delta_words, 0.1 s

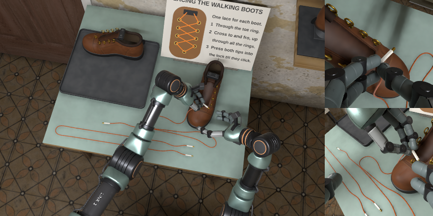R 191 1188 408, -65 55 52, 74 31 60, 88, tips 0 -56 146, 12 49 147, -12 49 147. L 161 1259 513, 56 83 1, 10 -6 -99, 0, tips 0 6 147, 12 -6 148, -12 -5 148. Base. Camera 2144, 1 93 36, 100 -1 0

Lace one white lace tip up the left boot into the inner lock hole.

R close 16t500508500i500489500m500489500 L tipaway 0t500493497i500506497m500506498 B500500500
